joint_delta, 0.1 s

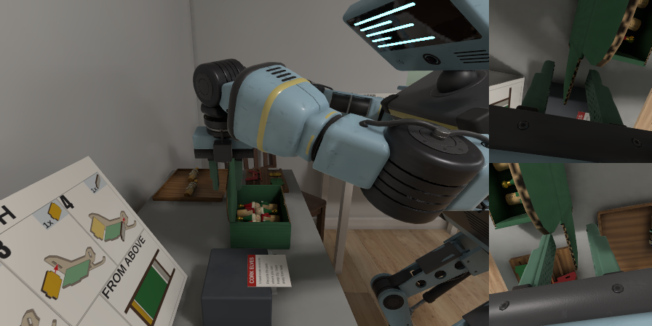R joints 132 19 -82 58 -80 96 -50, 652 -123 177, 0 20 -98, 100 2 1, 36. L joints 127 18 -70 58 -90 101 -48, 651 124 178, 1 -20 -98, -100 -2 0, 36. Torso joints 303. Base. Camera 592 618 396, 4 -94 -33, -100 -4 -2

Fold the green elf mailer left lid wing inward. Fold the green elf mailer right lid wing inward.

R501500500500500501500464 L500500500501500500500464 B500500500
